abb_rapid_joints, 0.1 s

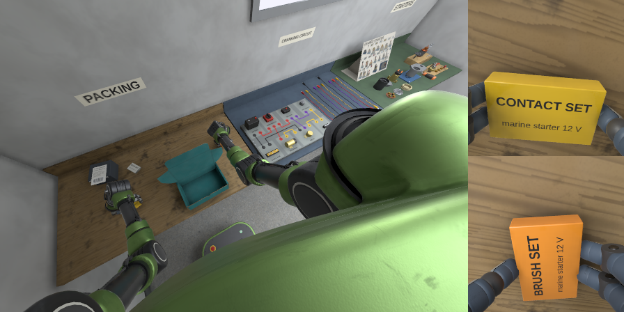R joints -2 27 52 -40 -63 -87, 683 -257 35, 20 7 -98, -30 96 0, 47, tips 0 -30 145, 12 35 146, -12 33 146. L joints 11 10 78 -40 -84 -83, 529 381 36, 12 2 -99, -21 98 0, 84, tips 0 49 145, 12 -53 147, -12 -52 147. Torso joints 780. Base. Camera 95 -31 919, 43 -24 -87, -48 -88 0
T_ROB_R: MoveAbsJ [-1.7,27.3,52.0,-40.2,-62.5,-87.3], vmax, fine, tool0;
T_ROB_R: g_MoveTo 47.0;
T_ROB_R: Set_thumb [0.0,-30.3,144.6];
T_ROB_R: Set_index [11.5,34.5,146.1];
T_ROB_R: Set_middle [-11.5,33.0,146.3];
T_ROB_L: MoveAbsJ [11.2,9.9,78.0,-40.2,-83.8,-83.3], vmax, fine, tool0;
T_ROB_L: g_MoveTo 84.2;
T_ROB_L: Set_thumb [0.0,48.8,145.4];
T_ROB_L: Set_index [11.5,-52.6,146.8];
T_ROB_L: Set_middle [-11.5,-52.4,146.8];
Set_torso [780.5];
Set_base [0.0,0.0,0.0];

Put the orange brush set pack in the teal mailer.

T_ROB_R: MoveAbsJ [-1.8,24.9,64.4,-37.6,-70.3,-94.1], vmax, fine, tool0;
T_ROB_R: g_MoveTo 32.5;
T_ROB_R: Set_thumb [0.0,-20.7,142.7];
T_ROB_R: Set_index [11.5,28.8,145.8];
T_ROB_R: Set_middle [-11.5,21.5,144.4];
T_ROB_L: MoveAbsJ [11.1,9.3,87.3,-40.0,-90.4,-88.7], vmax, fine, tool0;
T_ROB_L: g_MoveTo 69.5;
T_ROB_L: Set_thumb [0.0,37.0,145.2];
T_ROB_L: Set_index [11.5,-42.6,147.4];
T_ROB_L: Set_middle [-11.5,-41.1,147.3];
Set_base [0.1,0.0,0.0];
